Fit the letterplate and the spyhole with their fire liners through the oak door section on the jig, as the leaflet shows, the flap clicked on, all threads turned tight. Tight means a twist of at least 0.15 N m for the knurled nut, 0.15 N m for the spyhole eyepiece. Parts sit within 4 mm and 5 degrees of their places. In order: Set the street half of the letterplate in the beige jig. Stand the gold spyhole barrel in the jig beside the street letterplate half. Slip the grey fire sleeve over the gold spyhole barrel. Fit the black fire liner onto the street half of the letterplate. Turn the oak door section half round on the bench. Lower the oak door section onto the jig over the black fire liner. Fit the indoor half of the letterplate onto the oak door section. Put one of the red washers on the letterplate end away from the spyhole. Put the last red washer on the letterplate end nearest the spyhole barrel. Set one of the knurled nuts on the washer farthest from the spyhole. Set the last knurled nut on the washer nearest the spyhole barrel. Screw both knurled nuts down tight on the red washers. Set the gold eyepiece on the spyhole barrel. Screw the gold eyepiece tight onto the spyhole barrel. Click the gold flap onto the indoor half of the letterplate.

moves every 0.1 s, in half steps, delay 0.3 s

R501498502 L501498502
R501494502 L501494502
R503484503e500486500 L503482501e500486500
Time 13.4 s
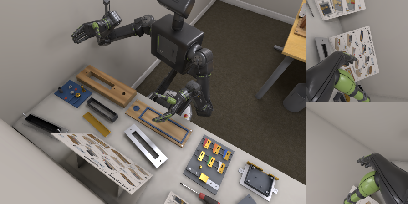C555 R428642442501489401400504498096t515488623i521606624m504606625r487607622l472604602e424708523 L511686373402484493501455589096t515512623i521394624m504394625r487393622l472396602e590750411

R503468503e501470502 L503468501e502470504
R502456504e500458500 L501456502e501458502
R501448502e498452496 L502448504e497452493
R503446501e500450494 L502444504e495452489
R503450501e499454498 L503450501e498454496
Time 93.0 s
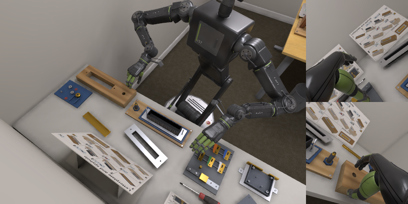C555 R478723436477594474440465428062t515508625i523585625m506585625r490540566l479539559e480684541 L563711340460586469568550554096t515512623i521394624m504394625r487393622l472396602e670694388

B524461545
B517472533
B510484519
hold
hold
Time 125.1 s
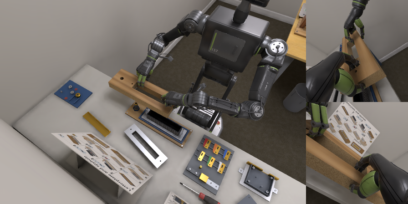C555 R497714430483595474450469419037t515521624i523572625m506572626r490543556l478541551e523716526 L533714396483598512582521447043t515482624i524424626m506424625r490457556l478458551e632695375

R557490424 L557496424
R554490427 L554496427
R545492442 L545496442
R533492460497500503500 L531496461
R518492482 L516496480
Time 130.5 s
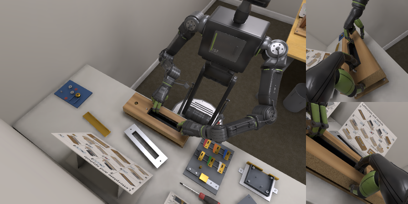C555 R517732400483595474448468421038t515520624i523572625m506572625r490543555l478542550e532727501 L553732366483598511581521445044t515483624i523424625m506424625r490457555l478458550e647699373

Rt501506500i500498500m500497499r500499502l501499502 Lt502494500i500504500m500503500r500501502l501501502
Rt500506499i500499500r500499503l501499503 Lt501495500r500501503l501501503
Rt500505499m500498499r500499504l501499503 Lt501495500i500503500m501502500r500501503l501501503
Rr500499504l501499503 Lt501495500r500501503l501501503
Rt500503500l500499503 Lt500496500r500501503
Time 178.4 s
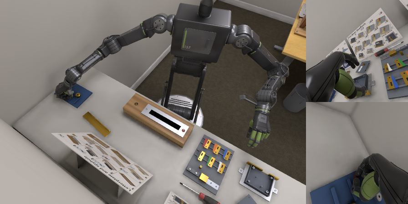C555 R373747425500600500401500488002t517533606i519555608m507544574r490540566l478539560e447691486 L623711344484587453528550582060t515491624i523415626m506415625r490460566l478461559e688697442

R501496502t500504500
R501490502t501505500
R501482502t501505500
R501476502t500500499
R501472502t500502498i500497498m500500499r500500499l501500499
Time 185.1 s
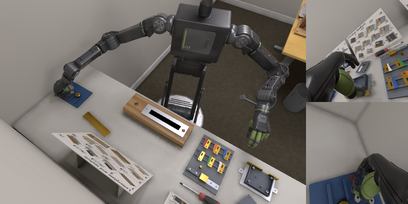C555 R373741425500600500404500471005t517532606i518561608m507543571r490540564l479539558e445687491 L623711344484587453529550582060t515491624i523415626m506415625r490460566l478461559e688697442

R501498502500494500500
R503496501
hold
R503498501
R503508503
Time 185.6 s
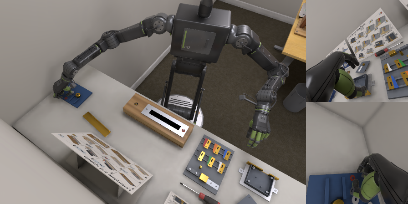C555 R372742425500600500410500457010t517529607i518565608m507543574r490540566l479539559e444686492 L623711344484587453529550582060t515491624i523415626m506415625r490460566l478461559e688697442

R503516503
R503518501
R501516502500500500500
R501512502
R503508501
R503504501
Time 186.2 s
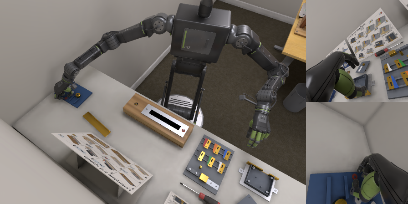C555 R372746425500600500410500457010t517529607i518565608m507543574r490540566l479539559e445688492 L623711344484587453529550582060t515491624i523415626m506415625r490460566l478461559e688697442

hold
hold
R503502501
R502500499i500501501
hold
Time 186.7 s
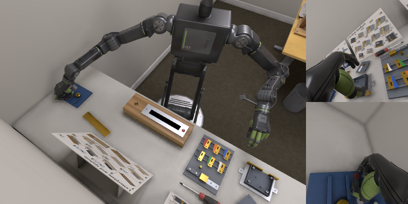C555 R372747425500600500409500457010t517529606i518564607m507543574r490540566l479539559e445689491 L623711344484587453529550582060t515491624i523415626m506415625r490460566l478461559e688697442

Rt501500500
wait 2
Rt500505500i500496501
hold
Ri501496501
Rt500502500i501495500
R505502502i501495500
Rt500499499i500498499
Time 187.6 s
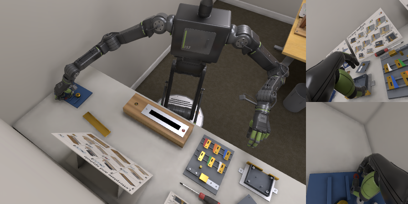C555 R372747425500600500409500457005t518533606i518562608m507543574r490540566l479539559e445689491 L623711344484587453529550582060t515491624i523415626m506415625r490460566l478461559e688697442

Rt500501498i500497498m500500497r500500497l500500498
Rt500502498l501500497
R503498503t500504498i500496499m500500497r500500497
R503490503m500500497r500500497l501501497
R503484501i501496499m500500497
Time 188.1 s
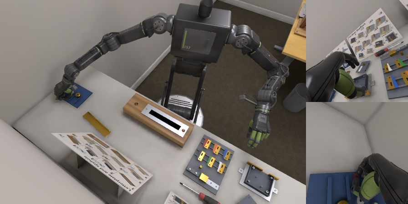C555 R372747425500600500409500457004t518533606i518560607m507543572r490540564l479539558e445689491 L623711344484587453529550582060t515491624i523415626m506415625r490460566l478461559e688697442

R503476501m500500497r499500497l500500498
R501472502t500502499m500500497l500501498
R501468502i500497498m500501498r500501499
R503472501m500501500l500501500
Rl500500501
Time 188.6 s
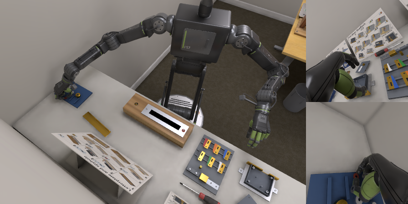C555 R372745425500600500410500457004t518533606i518560608m507543568r490540561l479540555e445688492 L623711344484587453529550582060t515491624i523415626m506415625r490460566l478461559e688697442

Rm500500501
hold
hold
R514482498500498500500
R533468495500494500500
R560464492500490500500
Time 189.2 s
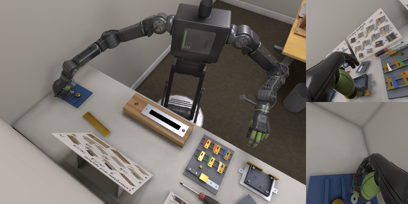C555 R372740425500600500410500457004t518533606i518560608m507544567r490541560l479540554e444686493 L623711344484587453529550582060t515491624i523415626m506415625r490460566l478461559e688697442

R585468486500486500500e492464549
R598470481500484500500
R600468480499484498500
R600468480499484498500r499500501
R600468480499484498500r499500500
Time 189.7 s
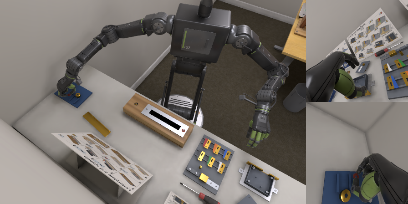C555 R384734422500600500413500451004t518533606i518560608m507544567r490541560l479540554e443680501 L623711344484587453529550582060t515491624i523415626m506415625r490460566l478461559e688697442

R600470480499484498500t501503499i501496499m500500499l500500499
R600472480500484500500i501495498r500501498
R600474480500484500500t501504498m500500498
R602476479499482498500r500501498l501501499
R602482479499482498500t500505498
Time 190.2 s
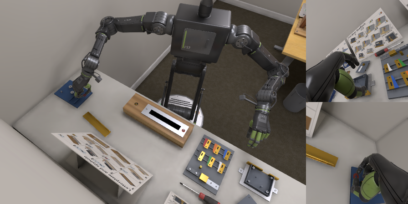C555 R411726416500600500421500438004t518533606i518560608m507544567r490541560l478540554e442673508 L623711344484587453529550582060t515491624i523415626m506415625r490460566l478461559e688697442

R601484477500484500500
R603488476500484500500
R606490478499482498500
R604494478499482498500
R602498479500482500500
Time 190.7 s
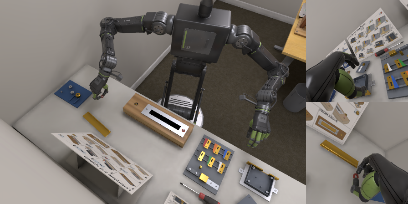C555 R438721411499600500432499427004t518533607i518559608m507544565r490542558l479541553e442674505 L623711344484587453529550582060t515491624i523415626m506415625r490460566l478461559e688697442

R606500478500482500500t500504498i500496498
R606502478500482500500t500503498i500497498
R604502478500482500500t500504498i501496498m500500501r500500501l500499500
R602504479500484500500e534544431
R600504480499484498500
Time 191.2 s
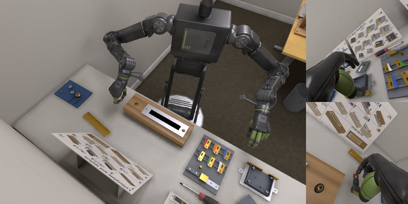C555 R466721405499600499445499417004t518533607i518559608m507544565r490542558l479541553e446690492 L623711344484587453529550582060t515491624i523415626m506415625r490460566l478461559e688697442

R591504484499484498500i500497498
R565512490500488500500t500503499l501500501
R537520495500494500500i500497499m500500501r500499501
R514516498
Rm500500501l500500501
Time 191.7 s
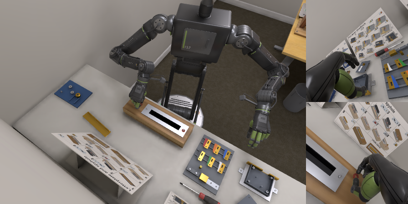C555 R493722399500600499458499409004t518533607i518560608m507544566r490542559l478541553e456703475 L624711344484587453528550582060t515491624i523415626m506415625r490460566l478461559e688697442

hold
hold
R499498503
hold
R497498503
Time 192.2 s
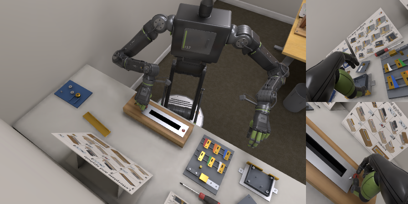C555 R498725398500600500461500408004t518533607i518560608m507544567r490541560l478540554e459706472 L624711344484587453528550582060t515491624i523415626m506415625r490460566l478461559e688697442

R497500503
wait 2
R499498503
hold
R501502502
R504512500
R504516500497500499500
R502514499
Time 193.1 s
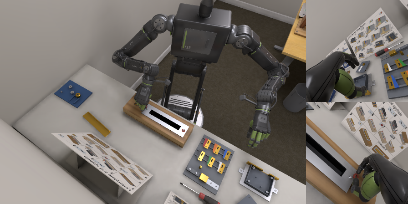C555 R498726398500600500460499408004t518533607i518560608m507544567r490541560l478540554e459706473 L624711344484587453528550582060t515491624i523415626m506415625r490460566l478461559e688697442

R500510500
R501508502
R499510503
R499514503
R499512503
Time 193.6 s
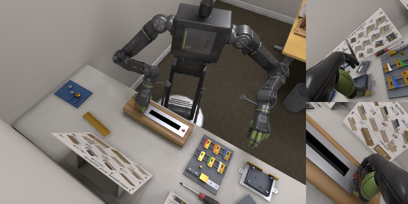C555 R499729397500600499460499408004t518533607i518560608m507544567r490541560l478540554e459707474 L624711344484587453528550582060t515491624i523415626m506415625r490460566l478461559e688697442

R499506503
hold
hold
Rt500501499i500499499
Rt500500501i500499500
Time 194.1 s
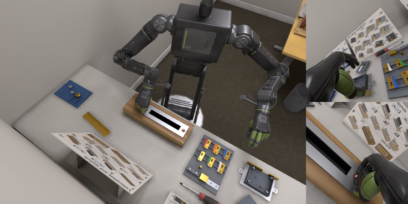C555 R499732397500600498460499408004t518533607i518559608m507544567r490541560l478540554e460707476 L624711344484587453528550582060t515491624i523415626m506415625r490460566l478461559e688697442

Rt500498500i500502500
Rt500495500i499505500
Rt499489500i498512500m500500502r500500502l500500501
Rt499488500i498515499m500499504r500499503l500500502
Rt499488501i499514499m500499505r500499504
Rt499492499i499508499m500500504r500499503l500500502
Rt499495499i500499500m499500503r500500502
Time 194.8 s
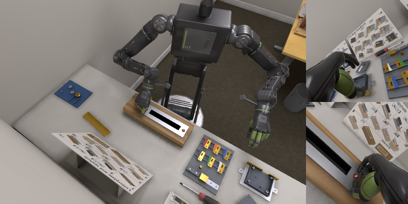C555 R499732397500600499460499408016t517525607i517568608m507544568r490541561l478540555e460708476 L624711344484587453528550582060t515491624i523415626m506415625r490460566l478461559e688697442

Rt500497499i500496501r500500502l500500502
R501486502m500500501
R499464503t501499499i500498501
R493440503t501503499i500499500l501499501
R485422506t500504500l501499501
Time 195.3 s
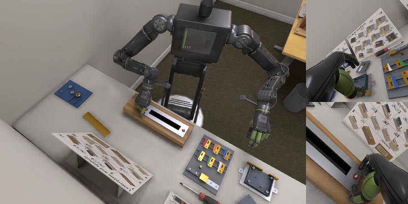C555 R499732397500600499460499408028t516516607i516575607m506543574r490540565l478540558e460707476 L624711344484587453528550582060t515491624i523415626m506415625r490460566l478461559e688697442

R466426517497502503500
R436446529496506506500t500502500
R412468539494508507500
R401482544492508508500t500501500e445434601
R403488543492508508500e450420608
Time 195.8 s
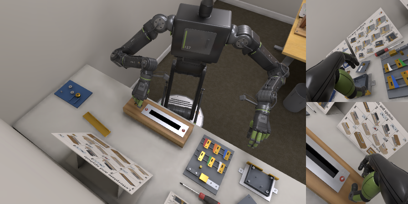C555 R493716399498600497459496409024t517520607i516573608m506543574r490540566l479539559e457703472 L624711343484587453528550582060t515491624i523415626m506415625r490460566l478461559e688697442

R412490539492508508500
R420492536492508508500
R439494525494506507500e473380565
R460494514e495464541
R465496515498502501500e520550537
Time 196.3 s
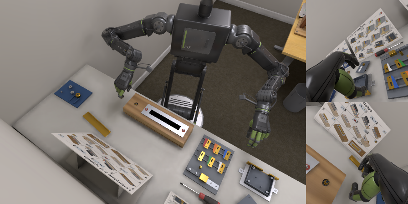C555 R468711410491599491453487412023t517521607i516573608m506543574r490540566l479539559e444684497 L623711344484587453529550582060t515491624i523415626m506415625r490460566l478461559e688696442

R461498521498504501500e528568540
R455498523497504503500e527548539
R435498527497506503500e532546545
R415502536499508503500
R405504542499508503500
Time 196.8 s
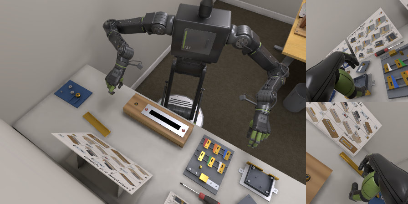C555 R455710415488598487451483414023t517521607i516573608m506543574r490540566l479539559e446681513 L624711344484587453528550582060t515491624i523415626m506415625r490460566l478461559e688697442

R402506541499508503500
R400510542502508499500
R402514541503508497500
R403518538503510497500
R405520538504510494500e498490505
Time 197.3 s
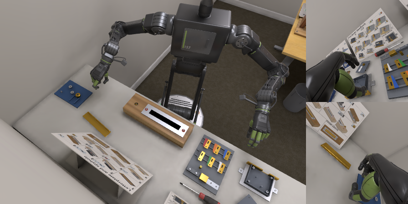C555 R432712424485598487446481418023t517521607i516573608m506543574r490540566l479539559e454690523 L624711344484587453529550582060t515491624i523415626m506415625r490460566l478461559e688697442

R403522538506508493500
R403522538508508492500
R405524538508508492500
R407524537508508492500
R409528536507508491500
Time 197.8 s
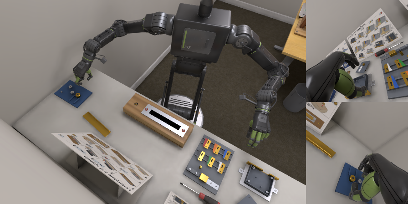C555 R405717435491599492439488422023t517521607i516573608m506543574r490540566l479539559e455689525 L623710344484587453529550582060t515491624i523415626m506415625r490460566l478461559e688697442

R416532533506508493500
R437544526505506496500e481478475
R460556519503504497500
R482556510502502499500
R496546502
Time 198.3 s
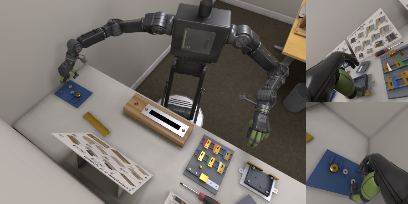C555 R381726444499600499433498426023t517521607i516573608m506543574r490540566l479539559e449683519 L623710344484587453529550582060t515491624i523415626m506415625r490460566l478461559e688697442

R503524501
R504506500
hold
hold
hold
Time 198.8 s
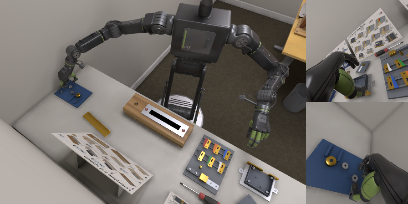C555 R377738445500600500432500427023t517521607i516573608m506543574r490540566l479539559e447684515 L623711344484587453529550582060t515491624i523415626m506415625r490460566l478461559e688697442

hold
hold
R504496498
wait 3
R495510504t500501499i500498499
R486524508t500505499i501495499m500500498r500500498l500500499
R487530505500498500500t500502500i500498500m499500500r500501500l500499500
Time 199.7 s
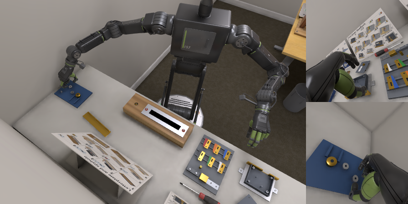C555 R377738445500600500432500427023t517521607i516573608m506543574r490540566l479539559e448684515 L623711344484587453529550582060t515491624i523415626m506415625r490460566l478461559e688697442

R493526503t501505499i501496499m500500498r500501498l500500499
R499524503t500498501i500502501m500500501r500500501l500500501
R503520501
R503510501
Rt500499500
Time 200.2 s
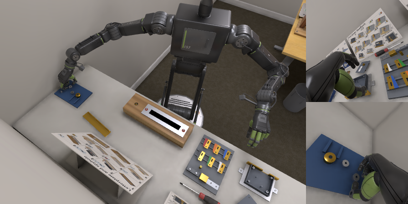C555 R375744446500600500432500426017t517525606i517569607m506543573r490541565l479539559e447686512 L623710344484587453529550582060t515491624i523415626m506415625r490460566l478461559e688697442

hold
hold
R503500501
R503502501i499500500
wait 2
R499500503
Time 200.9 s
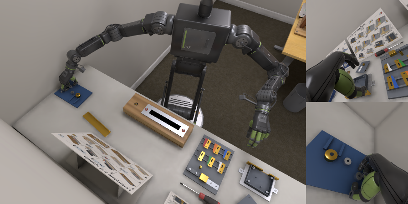C555 R374747446500600500432500426020t517522607i517571608m506543574r490540566l478539560e448687511 L623711344484587453529550582060t515491624i523415626m506415625r490460566l478461559e688697442

R497500503
R497500503
Ri499501501
hold
Ri499502501
Rt500505500i500496501
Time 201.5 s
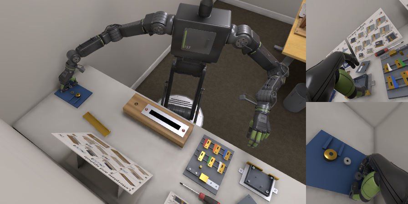C555 R374747446500600500432500426020t517522607i517570607m506543574r490540566l478539560e448688511 L624711344484587453528550582060t515491624i523415626m506415625r490460566l478461559e688697442

hold
Rt501504500i501496501
Rt501502500i501495500
Ri501495500
Rt500502500i500495500
Rt500503500i500495501
Rt500503500
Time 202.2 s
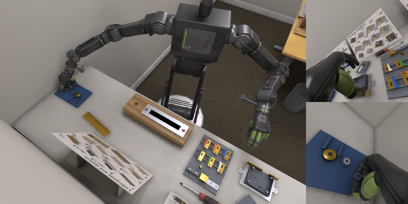C555 R374747446500600500432500426013t517527607i518567608m506543574r490540566l478539560e448687511 L623711344484587453529550582060t515491624i523415626m506415625r490460566l478461559e688697442

Rt500499499i500499500
Rt500501498i501498498l500500499
Rt500504497i501496497m500500497r500500497l501500497
Rt501506498i501494498
R503498501t500504499m500500497r500500497l501501497
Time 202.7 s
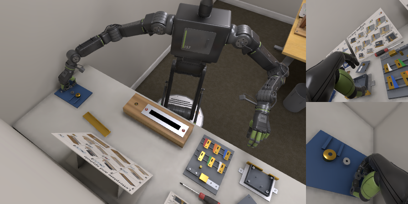C555 R374747446500600500432500427009t518529607i518563608m506543574r490540566l478539560e448687511 L623711344484587453529550582060t515491624i523415626m506415625r490460566l478461559e688697442

R503492501t500505499i501494498m500500497r500500497l501500498
R503486501i501493497m500500497r500500497l500500498
R500478500i501493497m500500497r500500497l500500498
R500474500m500500497r500500497l500500498
R502468499
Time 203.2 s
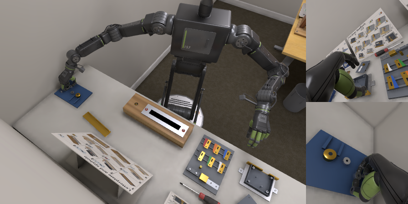C555 R374747446500600500432500426007t518531606i518562608m506543570r490540562l479540556e448687511 L623711344484587453529550582060t515491624i523415626m506415625r490460566l478461559e688697442

R503468501m500500497r500501498l500501498
R503478501
hold
Rm500501499r499501499l500501499
hold
